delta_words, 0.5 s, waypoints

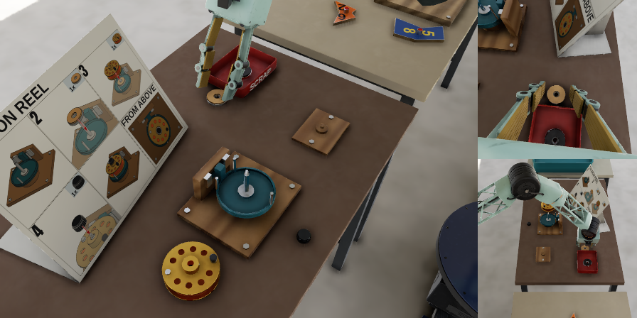R -49 711 839, -27 90 -35, -80 -1 60, 66. Camera 760, 1 76 65, 100 -1 0

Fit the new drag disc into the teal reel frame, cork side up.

R right 1 down 20 away 1 tipaway 0
